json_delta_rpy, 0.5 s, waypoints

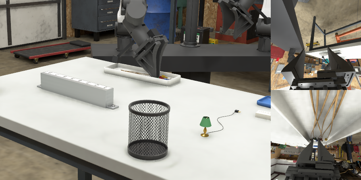R 517 -253 19, 51 50 -70, -70 71 -1, 15. L 269 68 110, 4 -62 -78, 97 21 -13, 75. Camera 1857 -494 389, -95 13 -30, 13 99 3

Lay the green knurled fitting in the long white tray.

{"right": {"position": {"x": -15.5, "y": -11.9, "z": 60.3}, "rotation": {"roll": -0.3, "pitch": -0.1, "yaw": 0.3}, "grip": 0.40}, "left": {"position": {"x": 0.5, "y": 0.3, "z": -0.3}}}
